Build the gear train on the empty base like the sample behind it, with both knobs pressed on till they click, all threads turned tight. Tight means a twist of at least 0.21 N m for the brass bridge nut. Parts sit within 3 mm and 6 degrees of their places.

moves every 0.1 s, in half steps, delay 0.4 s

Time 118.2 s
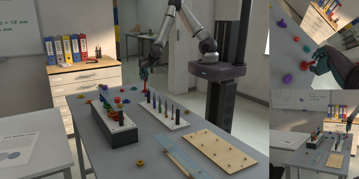C520 R514611608500600501444499583025t515527624i521567625m504567625r487568622l473569609e566488624

Rt500504500i500497500m500496500r500495500
Rt500504500i500496500m500496500r500495500l500496500
R502500499m500496500r500495500l500496500
Rt500503500i500496500m500496500r500495500l500496500
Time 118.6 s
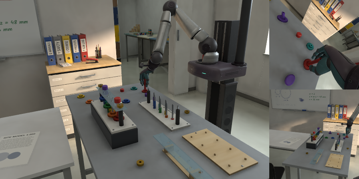C520 R514620608500600501444500583020t515529624i521565625m504564625r487564622l472566609e559494625

Rt500504500i500496500m500495500r500496500l500496500
R501498502i500496500
Rt500504500i500496500
Rt500502499i501500500m500500499r500497500l500497500
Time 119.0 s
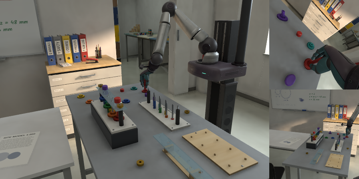C520 R514621608500600501444500583012t515533624i521561625m504559625r487559622l472561609e558495625

Rt500505498i500500499
Rt500505498i500499499m501499499
hold
Ri500497499m500497499
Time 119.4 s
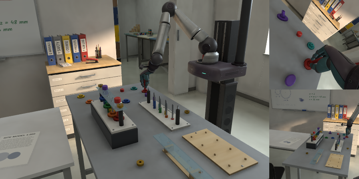C520 R514621608500600501444500583007t515535625i521558625m504557625r487556622l472558609e558495625

hold
hold
R503472497t500504499
R505446493500496500500
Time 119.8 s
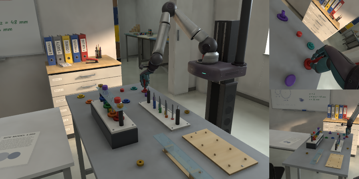C520 R514621608500600501444500583007t515537624i521559625m504558625r487554622l472556609e558495625

R509430474498486501500e555448488
R517434455500474500500e555450485
R520446434500462500500e546458480
R524458423500456500500
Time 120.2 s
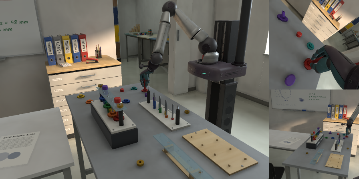C520 R514617608500600501443500582006t515536624i521558625m503557625r487554622l472556609e561492624

R524468417500454500500
R526472416500454500500
R526476416499454498500
R527476417499454498500e520482483
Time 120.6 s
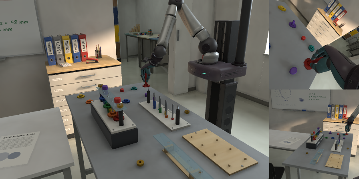C520 R517607597500600501428500569006t515536624i521558625m503557625r487554622l472556609e570484620

R524476417498454501500
R524476417498454501500
R524478417498454501500
R526478418499454498500
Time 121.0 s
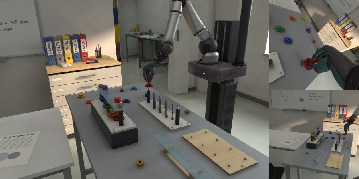C520 R521602582500600501411500546006t515536624i521558625m503557625r487554622l472556609e574479616

R526478418499452498500
R526478418499452498500e511494491
R524478417500454500500e505498493
R524480417498454501500
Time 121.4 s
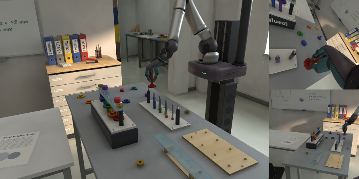C520 R525598567500600500402500519006t515536624i521558625m503557625r487554622l472556609e577477612

R524482417498454501500
R526484418497454500500
R524484417499454498500
R524486417499454498500
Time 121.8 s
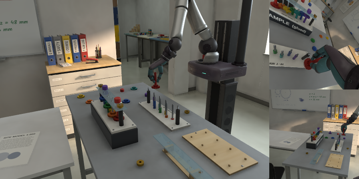C520 R529595552500600501401500489006t515536624i521558625m503557625r487554622l472556609e578476611

R524486417500454500500e471512490
R524488420500454500500e467516491
R524488420498454501500e463518490
R526488418497454500500e463522487
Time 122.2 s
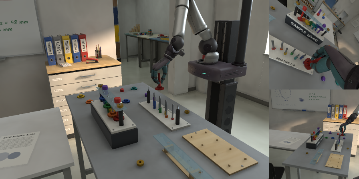C520 R534592536500600500408500461006t515536624i521558625m503557625r487554622l472556609e576476608

R526488418499454498500e459524485
R526490418500454500500e453530482
R524492417500454500500
R526494418498454501500
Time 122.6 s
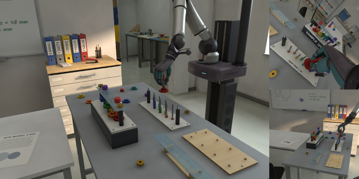C520 R538590521500600500423500437006t515536624i521558625m503557625r487554622l472556609e570480606

R524502423497456500500
R522512430497460500500
R514528449500470500500
R510536471500482500500
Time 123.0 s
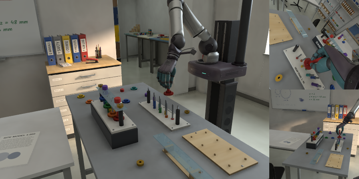C520 R542589506500600501444501417006t515537624i521558625m503557625r487554622l472556609e561486602

R507528489500492500500
R504512499
hold
R500498503
